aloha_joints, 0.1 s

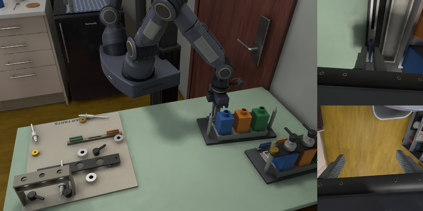R joints 20 -22 18 115 -13 86 -2, 250 -279 305, 0 0 -100, 0 100 0, 110. L joints 90 22 -37 109 37 41 -168, -116 534 38, 0 0 -100, 33 95 0, 14. Torso joints 532. Base. Camera 510 1196 775, -37 -69 -62, -88 47 1
[1.571, 0.377, -0.640, 1.909, 0.645, 0.724, -2.924, 0.12, 0.354, -0.389, 0.317, 2.000, -0.231, 1.495, -0.042, 1.00, 0.532, 0.000, 0.000, 0.000]

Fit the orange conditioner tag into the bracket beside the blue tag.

[1.545, 0.331, -0.668, 1.906, 0.593, 0.758, -2.882, 0.12, 0.354, -0.389, 0.317, 2.000, -0.231, 1.495, -0.042, 1.00, 0.532, 0.000, 0.000, 0.000]
